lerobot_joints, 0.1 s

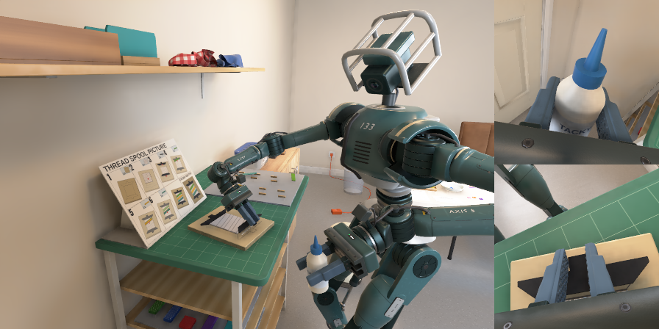R joints 73 12 -84 54 -60 91 -102, 460 6 59, -56 45 -70, 62 78 0, 21. L joints 88 111 -111 139 0 -37 -94, 405 427 172, 91 14 -38, 15 -99 0, 38. Torso joints 424. Base. Camera 573 898 550, -10 -95 -31, -99 10 0
{"right_j1.pos": 73.0, "right_j2.pos": 11.8, "right_j3.pos": -84.2, "right_j4.pos": 54.3, "right_j5.pos": -59.9, "right_j6.pos": 90.8, "right_j7.pos": -101.6, "right_grip.pos": 19, "left_j1.pos": 88.0, "left_j2.pos": 111.2, "left_j3.pos": -110.8, "left_j4.pos": 139.0, "left_j5.pos": 0.0, "left_j6.pos": -37.0, "left_j7.pos": -94.1, "left_grip.pos": 35, "t1.pos": 424.1, "forward.pos": 0.0, "left.pos": 0.0, "turn_left.pos": 0.0}

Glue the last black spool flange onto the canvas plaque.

{"right_j1.pos": 72.7, "right_j2.pos": 11.9, "right_j3.pos": -84.2, "right_j4.pos": 54.1, "right_j5.pos": -60.0, "right_j6.pos": 90.6, "right_j7.pos": -101.9, "right_grip.pos": 0, "left_j1.pos": 88.0, "left_j2.pos": 111.3, "left_j3.pos": -110.7, "left_j4.pos": 139.0, "left_j5.pos": 0.1, "left_j6.pos": -37.0, "left_j7.pos": -94.1, "left_grip.pos": 26, "t1.pos": 424.1, "forward.pos": 0.0, "left.pos": 0.0, "turn_left.pos": 0.0}
